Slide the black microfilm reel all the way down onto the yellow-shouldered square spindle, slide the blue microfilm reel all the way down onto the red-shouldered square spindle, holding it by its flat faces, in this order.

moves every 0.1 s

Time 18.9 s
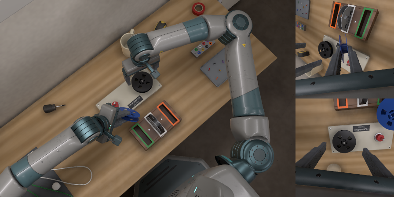C574 R493783357500600500411500454108e573728381 L478781317540583539471552420019e390720232

L484503514521490492500
L484503514521492491500
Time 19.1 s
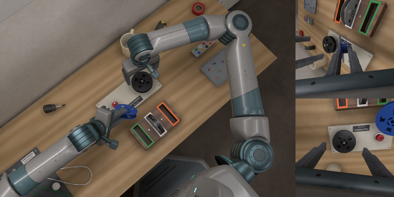C574 R493783357500600500411500454108e573728381 L475782319541576550478562425019e387724226

L484503514522494491500
L484504513522496491500
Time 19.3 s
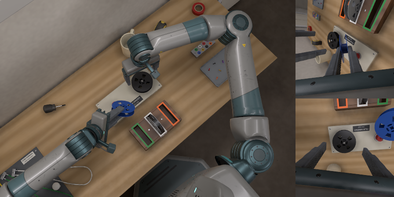C574 R493783357500600500411500454108e573728381 L472783322543567561484571432019e385731220

L485505512522498491500
L486506511522501491500
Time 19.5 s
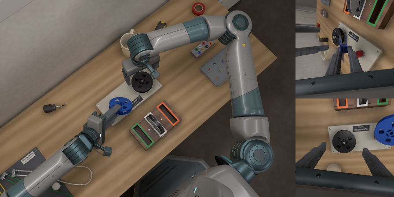C574 R493783357500600500411500454108e573728381 L470784324545557569489580441019e383739214

L487506510522503491500
L488507509522505492500
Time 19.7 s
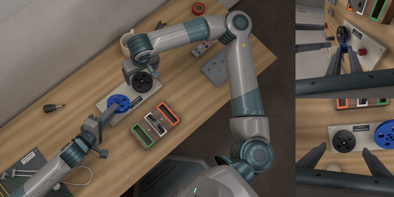C574 R493783357500600500411500454108e573728381 L467785326548546574492587451019e383747209

L489507508522507492500
L491507507522509493500
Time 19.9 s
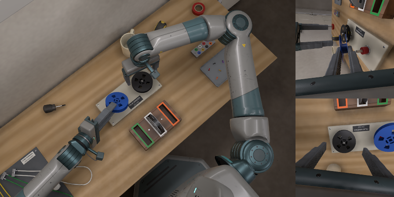C574 R493783357500600500411500454108e573728381 L465786327553535578495592462019e383752205

L491507507521510493500e499487507
L491507505521511494500e500483518
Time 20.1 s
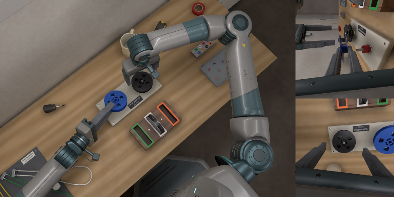C574 R493783357500600500411500454108e573728381 L464787329558523578497597474019e383751205

L493507503519512495500e501484525
L495507501517512496500
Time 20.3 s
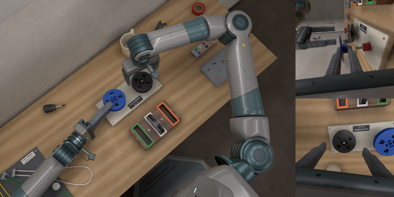C574 R493783357500600500411500454108e573728381 L462788329562515577498598483019e383748208

L497505500515511497500
L498504500511509498500
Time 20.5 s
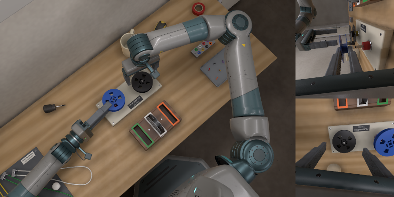C574 R493783357500600500411500454108e573728381 L461790330568504573500600494019e383748212

L499502499
hold
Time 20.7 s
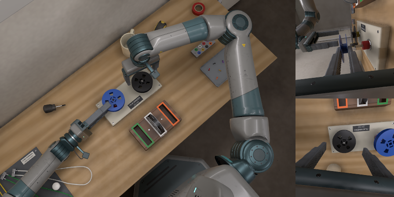C574 R493783357500600500411500454108e573728381 L461790330571501570500600499019e384748214

hold
hold
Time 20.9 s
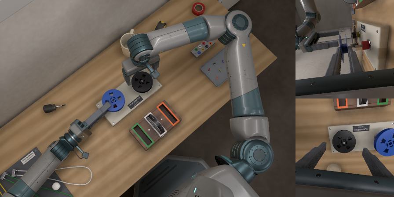C574 R493783357500600500411500454108e573728381 L461791330572500570501600500019e384748215

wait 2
L501499500
L502499500
hold
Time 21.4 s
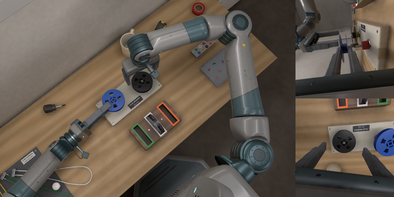C574 R493783357500600500411500454108e573728381 L461791330572500570500600500019e384748215

L502499500
hold
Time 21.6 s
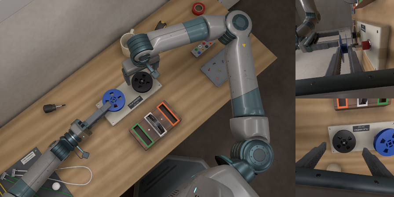C574 R493783357500600500411500454108e573728381 L461791330572500570500600500019e384748215

hold
L501500499500501500500
L501502499500502500500
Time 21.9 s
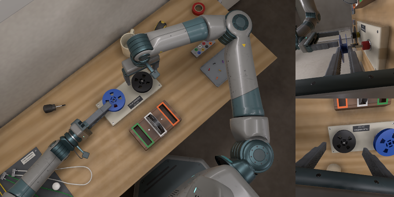C574 R493783357500600500411500454108e573728381 L461791330572500569501600500019e384748215

L501504498500503500500
L501505498500504500500
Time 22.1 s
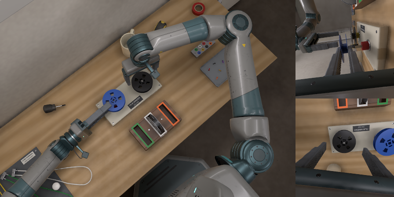C574 R493783357500600500411500454108e573728381 L461791330573500568501600500019e384748216

L501505498500504500500
L501505499
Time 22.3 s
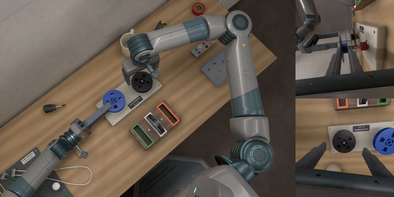C574 R493783357500600500411500454108e573728381 L461792329575500567501600500019e384748217

L501505499
L501506499
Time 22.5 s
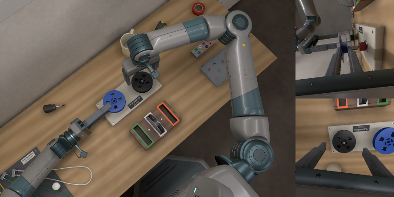C574 R493783357500600500411500454108e573728381 L461793329575500566501600500019e384748218

L501506499
L501506499
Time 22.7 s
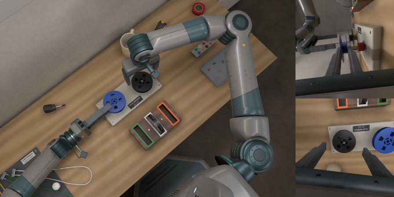C574 R493783357500600500411500454108e573728381 L461794329575500566501600500019e384748218

L501506500
L501506500
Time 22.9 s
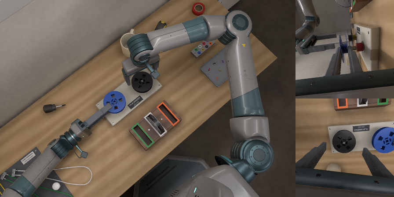C574 R493783357500600500411500454108e573728381 L461795329575500566501600500019e384749218

L501506500
L501506499
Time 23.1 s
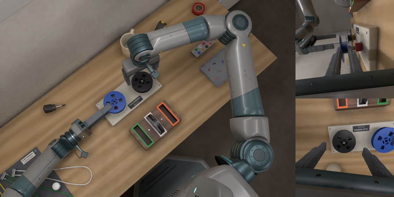C574 R493783357500600500411500454108e573728381 L461796329575499566501600500019e385750219

L501507499
L501499500
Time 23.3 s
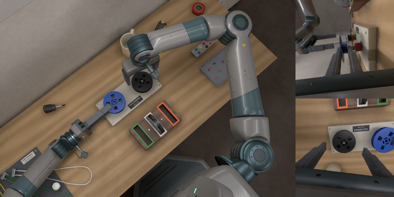C574 R493783357500600500411500454108e573728381 L461797329575499566501600501019e385751219

hold
hold
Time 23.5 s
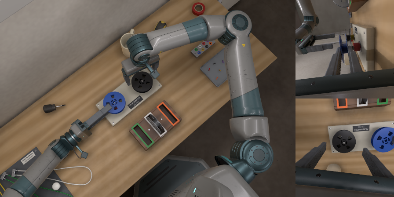C574 R492783357500600500411500454108e573728381 L461797329575500566501600499019e385750219

hold
hold
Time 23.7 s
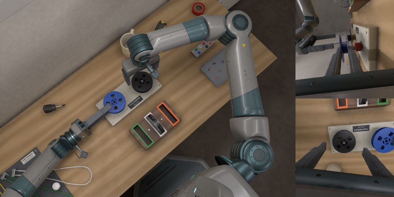C574 R493783357500600500411500454108e573728381 L461796329575500566500600500019e385750219

hold
L501501500500502500500
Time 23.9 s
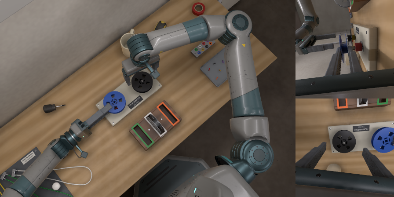C574 R493783357500600500411500454108e573728381 L461796329575500566501600500019e385750219

L501502500500504500500
L501502500500506500500
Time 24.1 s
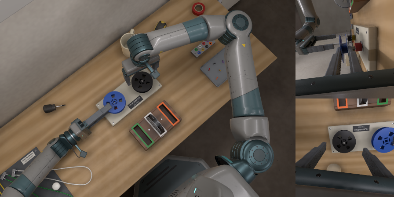C574 R493783357500600500411500454108e573728381 L461796330577499564501600500019e385749220

L501502500500507501500
hold
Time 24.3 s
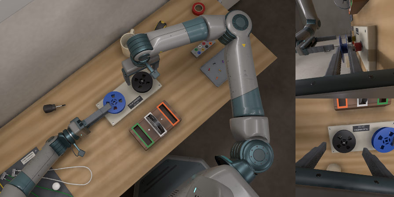C574 R492783357500600500411500454108e573728381 L461797330579499561501600501019e385749222

L502501500499503501500
hold
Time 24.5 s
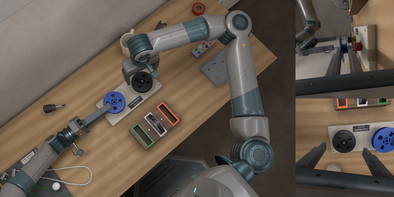C574 R493783357500600500411500454108e573728381 L461797330580499560501600500019e385748223

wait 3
L502503499
L502504500
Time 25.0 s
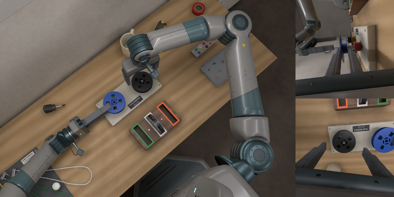C574 R493783357500600500411500454108e573728381 L461797330580499560501600500019e385748223

L502506500
L503507500
